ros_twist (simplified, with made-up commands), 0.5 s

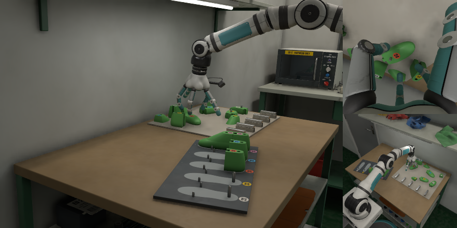R 822 59 72, 14 -5 -99, 38 92 1, 80, tips 0 -48 147, 112 -37 129, 28 39 147, -28 39 147, -113 -37 129. Base. Camera 135 1314 385, 52 -82 -23, -84 -54 3

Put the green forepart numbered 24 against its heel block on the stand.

twist: {linear: {x: 0.002, y: 0.000, z: -0.076}, angular: {x: 0.00, y: 0.00, z: 0.00}}
gripper: {position: 0.063}
thumb: {thumb_x: 0.000, thumb_y: 0.016, thumb_z: 0.000}
index: {index_x: 0.000, index_y: 0.000, index_z: 0.000}
middle: {middle_x: -0.010, middle_y: -0.013, middle_z: 0.000}
ring: {ring_x: 0.010, ring_y: -0.013, ring_z: 0.000}
little: {little_x: 0.000, little_y: 0.000, little_z: 0.000}
cmd_vel: {linear: {x: 0.000, y: 0.000}, angular: {z: 0.000}}
